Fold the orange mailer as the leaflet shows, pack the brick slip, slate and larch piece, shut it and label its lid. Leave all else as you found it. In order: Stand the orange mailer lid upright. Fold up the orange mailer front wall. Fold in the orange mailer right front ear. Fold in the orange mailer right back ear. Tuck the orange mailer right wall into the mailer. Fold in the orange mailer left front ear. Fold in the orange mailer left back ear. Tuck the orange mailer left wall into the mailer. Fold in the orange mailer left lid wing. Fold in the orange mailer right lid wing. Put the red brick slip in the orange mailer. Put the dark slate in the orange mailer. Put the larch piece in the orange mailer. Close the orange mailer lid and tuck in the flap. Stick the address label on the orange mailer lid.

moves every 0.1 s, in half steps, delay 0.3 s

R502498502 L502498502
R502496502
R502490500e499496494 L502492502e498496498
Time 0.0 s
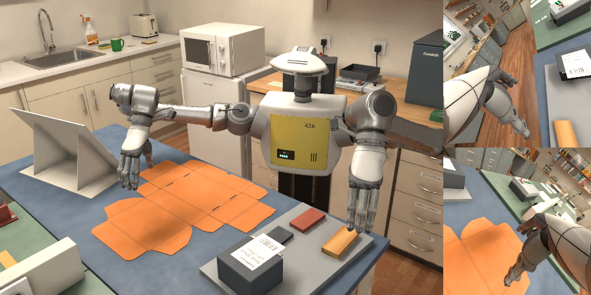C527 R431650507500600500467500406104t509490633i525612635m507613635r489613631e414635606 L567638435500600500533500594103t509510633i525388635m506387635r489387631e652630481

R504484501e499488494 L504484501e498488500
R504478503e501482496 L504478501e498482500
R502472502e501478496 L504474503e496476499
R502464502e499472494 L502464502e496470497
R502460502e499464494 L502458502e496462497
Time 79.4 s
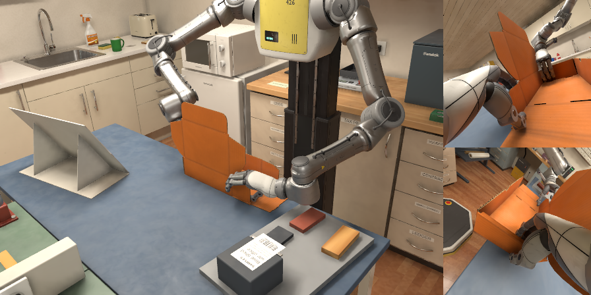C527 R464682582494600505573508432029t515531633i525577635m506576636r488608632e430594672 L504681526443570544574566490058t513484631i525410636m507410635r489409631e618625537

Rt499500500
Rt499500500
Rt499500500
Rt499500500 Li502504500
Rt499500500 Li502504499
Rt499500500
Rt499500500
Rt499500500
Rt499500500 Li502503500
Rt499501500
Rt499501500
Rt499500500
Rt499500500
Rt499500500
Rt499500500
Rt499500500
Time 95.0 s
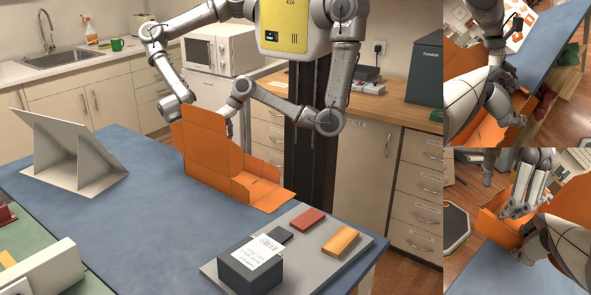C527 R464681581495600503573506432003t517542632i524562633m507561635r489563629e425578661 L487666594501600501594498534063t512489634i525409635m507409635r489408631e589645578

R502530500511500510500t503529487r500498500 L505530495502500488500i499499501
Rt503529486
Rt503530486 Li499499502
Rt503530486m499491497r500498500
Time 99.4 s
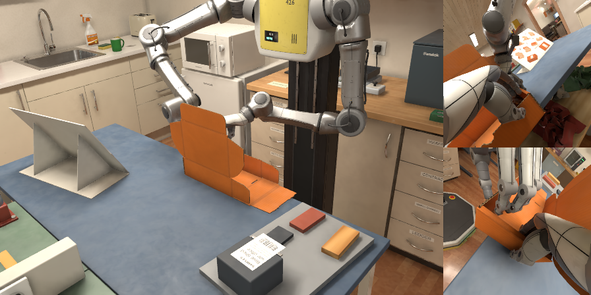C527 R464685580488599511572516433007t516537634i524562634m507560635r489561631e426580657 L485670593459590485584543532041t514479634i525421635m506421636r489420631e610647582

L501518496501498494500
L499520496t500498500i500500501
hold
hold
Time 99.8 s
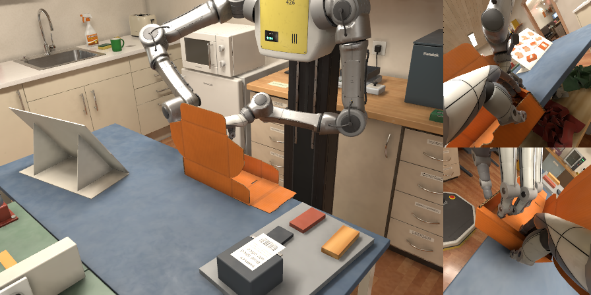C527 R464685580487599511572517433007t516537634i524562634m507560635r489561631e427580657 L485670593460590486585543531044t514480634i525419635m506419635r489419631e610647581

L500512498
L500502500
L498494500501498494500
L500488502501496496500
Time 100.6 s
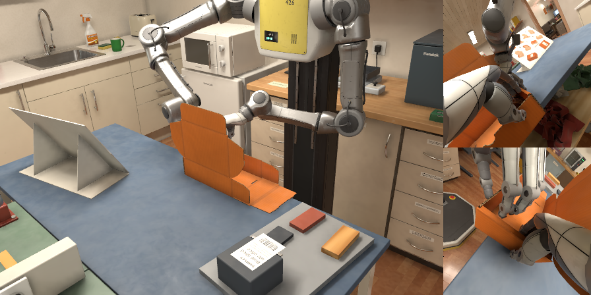C527 R464685580488599511573516433007t516537634i524562634m507560635r489561631e426580657 L485669593462591486585541533043t514479634i525419636m506419635r489419631e608647583

R499502504499500496500 L502508500
R499498504493500491500 L502504500
R497494504490500488500 Li500501499
R497490504490500488500t501505498i501501500m499496498
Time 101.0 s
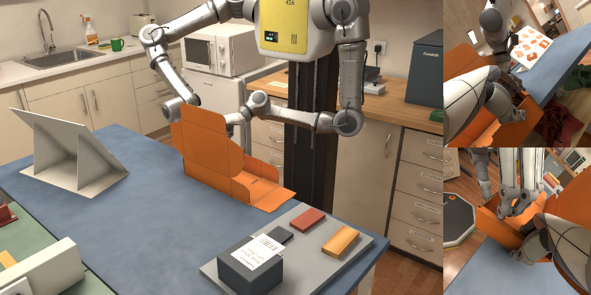C527 R464685581489599510573515433007t516538634i524562634m507560635r489561631e426579657 L484670594462591485585541533043t514479634i525419636m506419635r489419631e607647582

R496488501490500488500
R498488500489500490500
R500490498493502493500 Li500502500
hold
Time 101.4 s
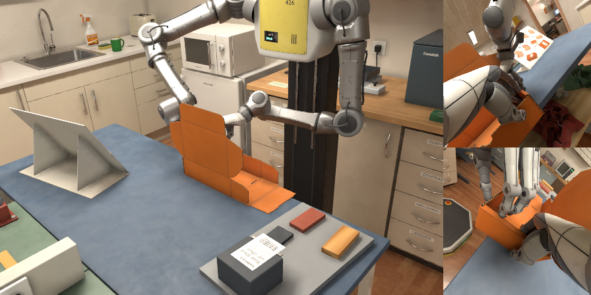C527 R463684581497600503574504433008t517538634i525565635m506560635r489561631e425578660 L484670594462591485585541533044t514479634i525418635m506419635r489419631e607648582

Li500502500
R504498501
Rt500508498i499497499m500495498
Rt502518494i499492498m500491497r500498499 Li500502501
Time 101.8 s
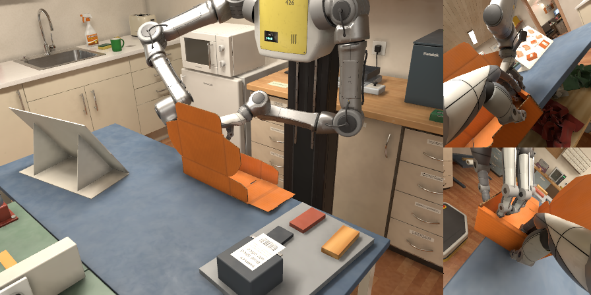C527 R463683580500600500573499432008t517538633i525565635m506560635r489561631e425578662 L484670594462591485585541533044t514479634i525419635m506419635r489419631e607647582

Rt503530487i498486494m500488494r500497499 Li500503501
Rt504532485i498486494m499486493r500496498
Rt504532485i498488495
R504500499503500505500t504532485 L502506498
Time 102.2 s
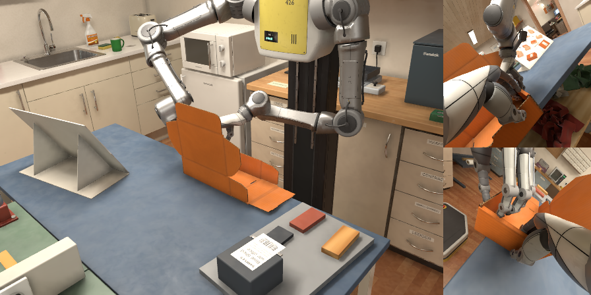C527 R463683580500600500573500432004t517540633i524561633m507560636r489560631e425578662 L484670594462591485585541533044t514479634i525419636m506419635r489419631e607647582

R504502499507500507500t504532485m500486493r500497499e502492478 L502510498i500502499
R507506497509500510500t503532484m501486492 L502512498
R507508497509500510500t503532484m501485492 L502516498501500496500
R506508499509500510500t503532484 L502516498
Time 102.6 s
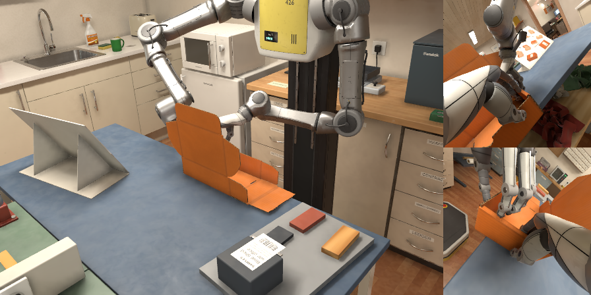C527 R463683580498600502574503432004t517540633i524560633m505560635r489560630e425577660 L484670594461591485585541533044t514479634i525419636m506419635r489419631e608648582

R506506501509500510500t503532485 L502518498i500507500
R506510501509500510500t503532485i499490496 L500522498
R506512501507502509500t503532484 L501524496501500494500i500509500
R504512503505502507500t504533484
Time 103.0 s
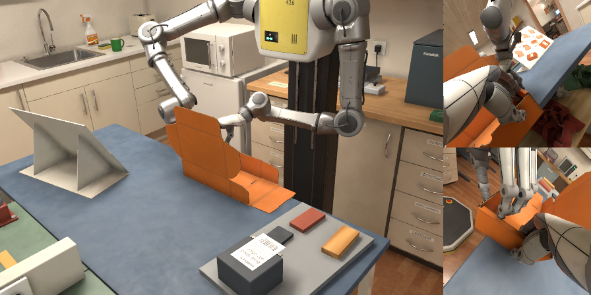C527 R463684580491599508573512433004t517540633i524560633m509559635r489560631e426577656 L484671593461591485585542533045t514479634i525416635m506419635r489419631e608648582

Rt504533484i499491497m497486493 Li500510499
Rt504533484i499492497 Li500511499
Rt504533484 Li500512499
Rt504533484r500498500 L498520498502500488500t500503500i500510499m500497500r500497500
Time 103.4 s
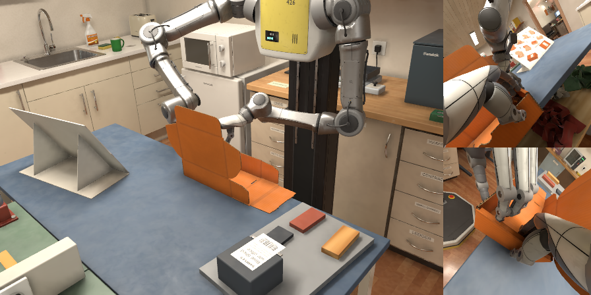C527 R463685580487598511572517433004t517539634i524559633m509559635r489559630e426578655 L484671593460590485584543533045t514479634i525415636m506419635r489419631e608648582

Rt504533484m497486492 L498506498508500477500t499506500i500506500m500494500r500493500
Rt504533484 L500490498512500465500t498509500i500501500m500491500r500490500
Rt504533484r500497499 L500476502515500460500t499508500i500499501m500492500r500492500
R501510504500500500500t504533484 L501466504515500460500i500498500e427492490
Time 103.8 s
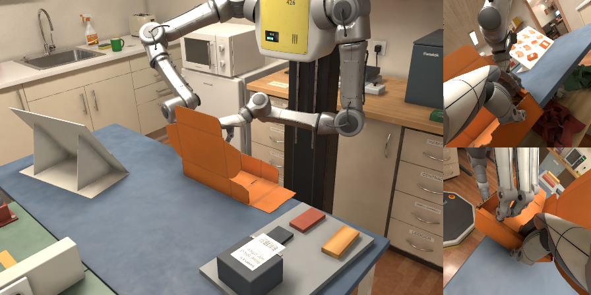C527 R463685580487598511572517433004t517539634i524559633m508559635r489559631e426578655 L484670593464592487586538534048t513481634i525416635m507417635r489416631e606648582

R503512505498500498500t504533484 L501456504514500464500i500496500
R503514507495500495500t504533484 L508456499512500465500t500499500m500501500r500501500
R503514509495500493500t504534484 L536468488507506479500t500502500i499494500m500498500r500498500e481492477
R505516509495500493500t504532485i498490496m500490496r500496499 L565478472501512492500t499505500i499492500m500495500r500495500e541492446
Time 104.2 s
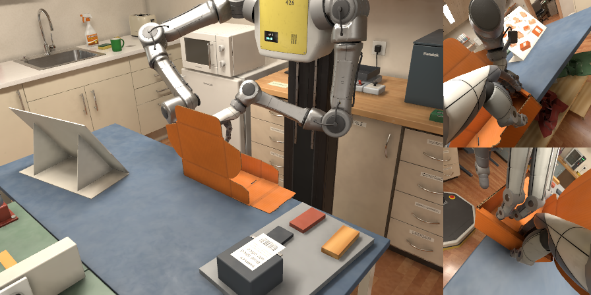C527 R463685580488599511573516433004t517539634i524559633m506559634r489559631e426578655 L485665594490599497593511536061t512489634i525414636m507409635r489409631e593646580

R507518509495500493500t504532485 L583486461500514500500t499509500i500489500m500491500r500491500e575492439
R506520511495500493500t504532485 L586488459500516502500t498511500i500489500m500490500r500489500e586488445
Rt504532485 L583488463500516502500t498511500i500489500m500489500r500489500e589484450
Rt504532485 L581488463500516502500t498511500i500489500m500489500r500489500
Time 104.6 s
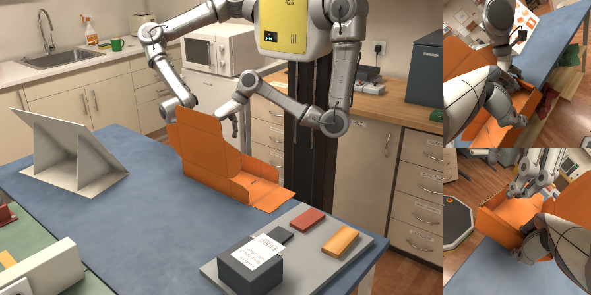C527 R463685580493600506574509433004t517539633i524559633m507559635r489559631e426578657 L496660589499600499595501530072t511493634i525405636m507404635r488404631e598645572

Rt504532485 L581490461500514502500t499509499i500491500m500490500r500490500
Rt504532485 L583492463500514502500t499506499i500495499
Rt504532485 L585500465500516500500
Rt504532485 L584508467500516498500
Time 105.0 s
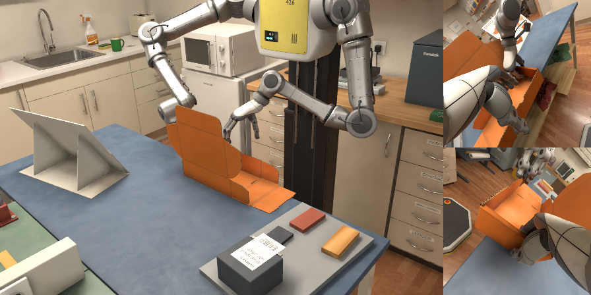C527 R463685580494600504574507433003t517539633i524559633m507559635r489559631e426578658 L511658582497600499598503520098t509506634i525391636m507392636r488391631e613642564

Rt504532485 L585514465500516498500
Rt504532485 L584514467500516500500i500496499
Rt504532485 L584514467500516500500e599402441
Rt504532485 L582514467502516500500e587380425
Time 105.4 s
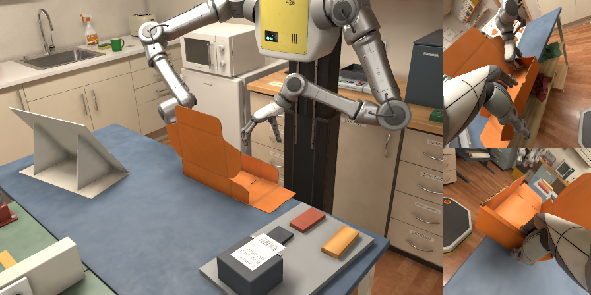C527 R463685580494600504574507433003t517539633i524559633m507559635r489559631e426578658 L531659573497600499600503507103t509510633i525392636m507388636r488387631e641630554

Rt504532485 L583516465502516500500e580378442
Rt504532485 L578514470500516500500
Rt504532485r500496498 L550508482
Rt504532485
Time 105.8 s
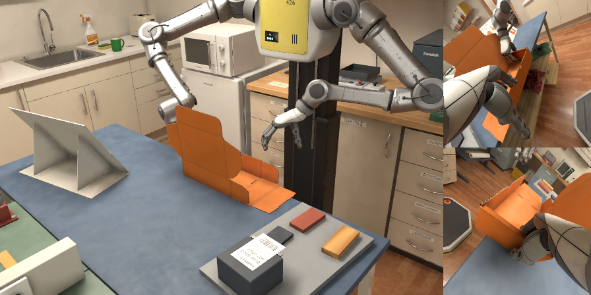C527 R463685580494600504574507433003t517539633i524559633m507559635r489558631e425578658 L549662566496600500600504495103t509510633i525388635m507388635r488387631e661607543

Rt504532485 L502500500500500498500
Rt504532485
Rt504532485 L502506502
Rt504532485 L509532510500502498500
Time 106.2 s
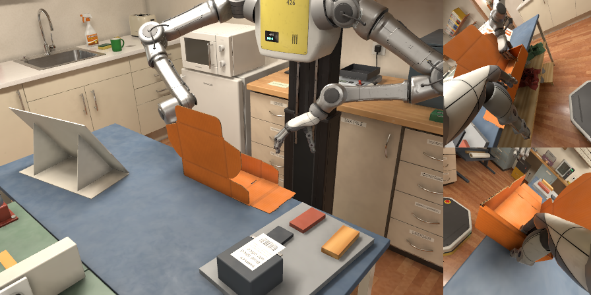C527 R463685580494600504574507433003t517539633i524559633m507559635r488558631e425578658 L555663564496600500599504490103t509510633i525388635m507388635r488387631e666599541

Rt504532485 L517562519501506496500
Rt504532485 L522576524501508496500
Rt504532485 L521574518499508496500
Rt504532485 L504550488498514498500
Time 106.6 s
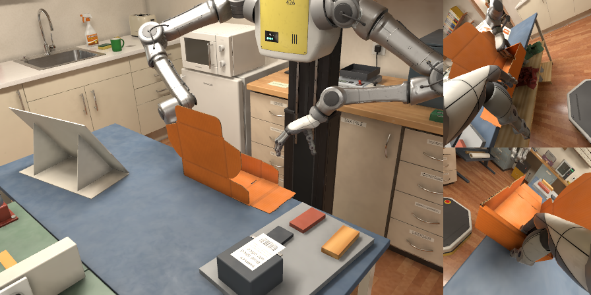C527 R463685580494600504574507433003t517539633i524559633m507559635r488558631e425578658 L557670565498600500599502488103t509510633i525388635m507388635r488387631e666601543

Rt504532485 L485526457500520498500
Rt504532485 L474512437500524500500
Rt504532485 L472508435500524500500
Rt504532485r500497499 L467502440502522498500
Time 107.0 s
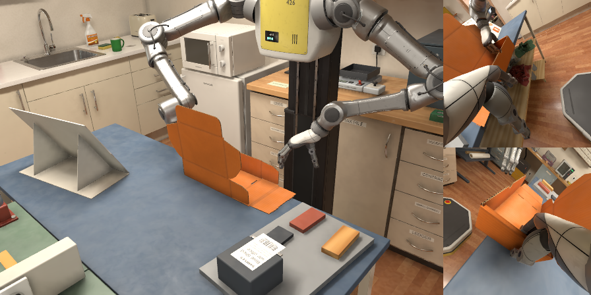C527 R463685580494600504574507433003t517539633i524559633m507559635r488558631e426578658 L559681563500600500598500478103t509510633i525388635m507388635r488387631e663602540

Rt504532485 L462498445507522497500
Rt504532485 L458496449509524497500
Rt504532485 L456496448507524497500
Rt504532485 L450494457507522495500
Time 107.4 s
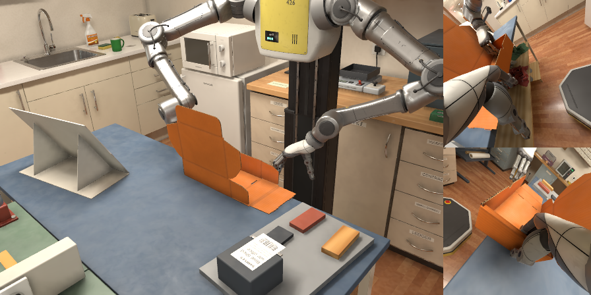C527 R463685580494600504574507433003t517539633i524559633m507559635r488558631e425578658 L552683551501600502592500462103t509510633i525388635m507388635r489387631e649592523

Rt504532485 L444494469507522495500
Rt504532485 L439494474507524495500
Rt504532485 L435494477505524495500
Rt504532485 L418488491505524493500
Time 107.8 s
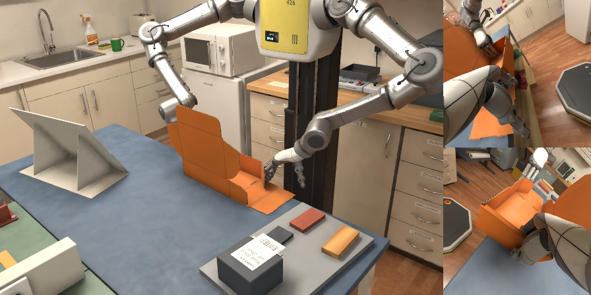C527 R464685580494600504574507433003t517539633i524559633m507559635r488558631e425578658 L542683542503600506584500446103t509510633i525388635m507388635r489387631e629581510

Rt504532485 L409484512507522493500
Rt504532485 L432488530505516495500m499498500
Rt504532485 L469496542502510498500
Rt504532485 L489502545500506500500i501497499m500499500e473506502
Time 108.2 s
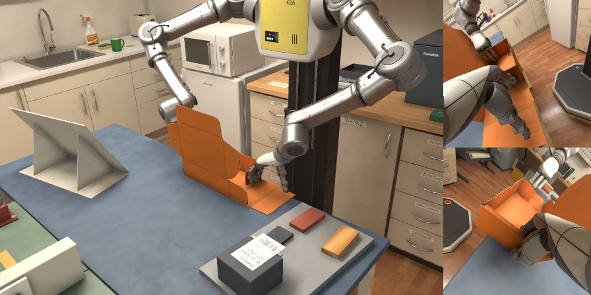C527 R463685580494600504574507433003t517539633i524559633m507559635r488558631e425578658 L526681539508599509574500433103t509510633i525389635m507388636r489387631e606577505

Rt504532485i499489495 L494502538
Rt504532485 L501500506498500502500i501497499m500501500
Rt504532485 L510496477495498503500
Rt504532485 L514494462495496505500
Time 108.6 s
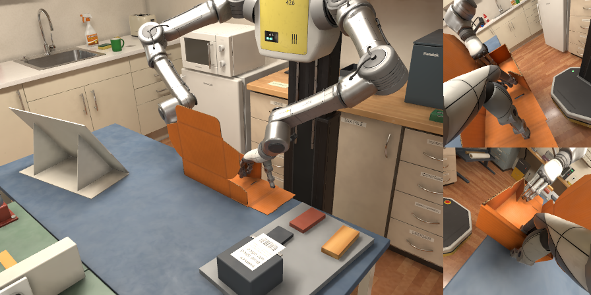C527 R463685580494600504574507433003t517539633i524559633m507559635r488558631e425578658 L522681547510599510571500429103t509510633i525389635m506387636r489387631e600578505

Rt504532485 L519496460495496505500
Rt504532485 L534502475493492505500
Rt504532485i498489496 L552508492491488507500
Rt504532485 L560510504490486509500
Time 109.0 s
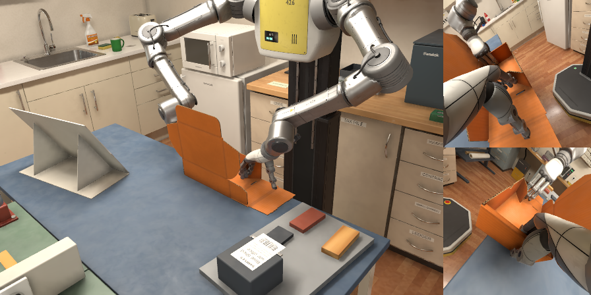C527 R463685580494600504574507433003t517540633i524559633m507559635r488558631e425578658 L524680540506600507572500431103t509510633i525387635m506387636r489387631e605576504

Rt504532485 L558510505492486509500i499500500
Rt504532485 L538506504i500501500
Rt504532485
Rt504532485
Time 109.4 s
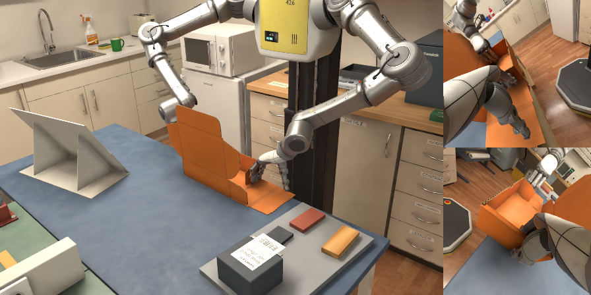C527 R463685580494600504574507433003t517540633i523559633m507559635r488558631e425578658 L535682539501600501578500438103t509510633i525387635m506387636r489387631e620578507

Rt504532485 Li500499500
Rt504532485
Rt504532485
Rt504532485 L500500502
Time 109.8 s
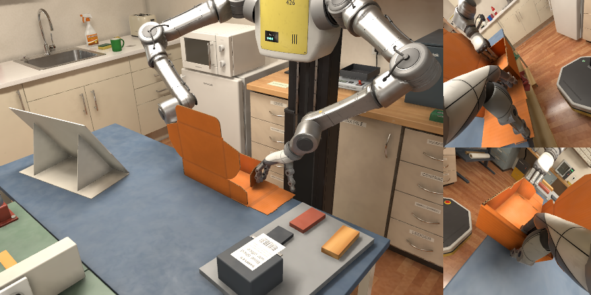C527 R463685580495600504574507433003t517540633i523559633m507559635r488558631e425578658 L537682539500600500579500439103t509510633i525388635m506387636r489387631e623578507

Rt504532485 L497500504
Rt504532485
Rt504532485
Rt504532485
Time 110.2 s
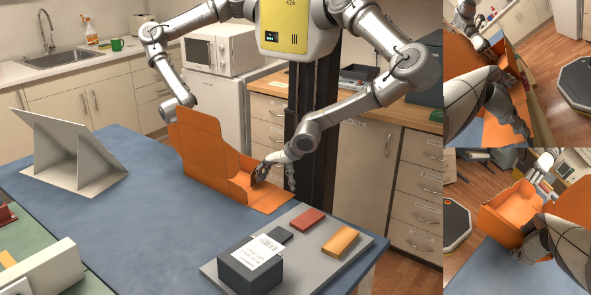C527 R463685580494600504574507433003t517540633i523559633m507559635r488558631e425578658 L537683539500600500579500439103t509510633i525387635m506387636r489387631e623578507

Rt504532485
Rt504532485 L502496490498490500500
Rt504532485 L501490472500476500500
Rt504532485 L501486458500466502500
Rt504532485 L502486452500462502500
Rt504532485 L502486450500462502500
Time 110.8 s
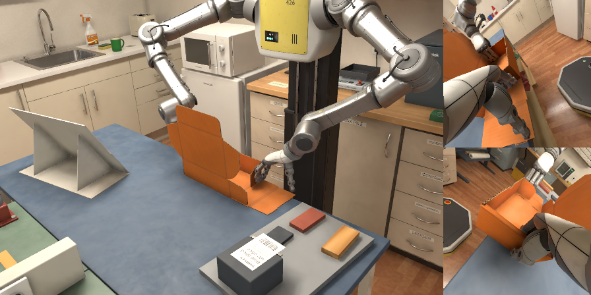C527 R463685580495600504574507433003t517540633i523559633m507559635r488558631e425578658 L537682538500600500582500443103t509510633i525387635m506388636r489387631e626580508

Rt504532485 L500484449500462502500
Rt504532485 L502484452500460502500
Rt504532485 L502486452500460502500
Rt504532485 L490490450500468502500
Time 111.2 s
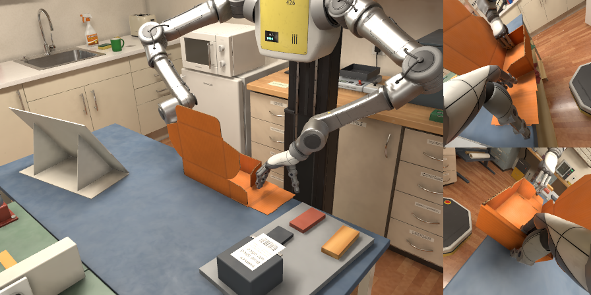C527 R464685580494600504574507433003t517540633i523559633m507559635r488558631e425578658 L537679527499600501594501467103t509510633i525387635m506388636r489387631e635583513

Rt504532485 L466496448499480504500
Rt504532485 L450500447499490504500
Rt504532485 L444500448500492502500
Rt504532485 L446498449500492502500
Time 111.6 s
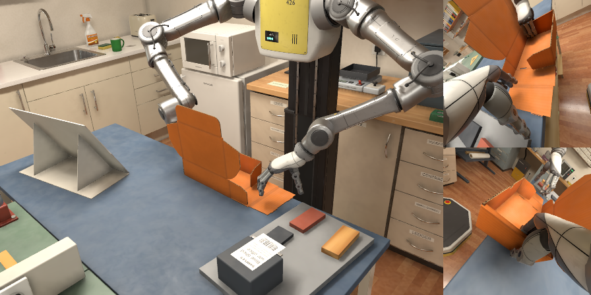C527 R464685580494600504574507433003t517540633i523559633m507559635r488558631e425578658 L535676517498600501600502492103t509510633i525387635m506388636r489387631e638588516

Rt504532485 L446498449499492504500
Rt504532485 L450502470503496507500
Rt504532485 L458506509511500508500
Rt504532485 L463510539516502511500
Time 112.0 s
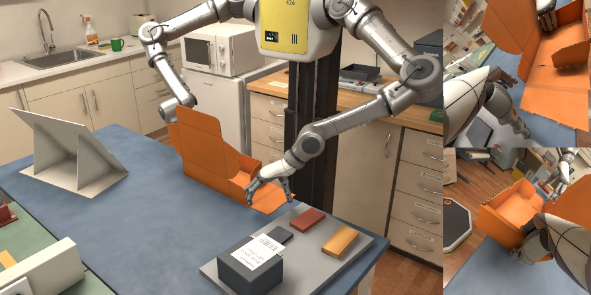C527 R463685580495600504574507433003t517540633i523559633m507559635r488558631e425578658 L524677505496600502600504498103t509510633i525387635m506388636r489387631e628589512

Rt504532485 L464512547518504513500
Rt504532485 L485512544508508511500
Rt504532485 L523508534489512508500
Rt504532485 L552506531474514508500
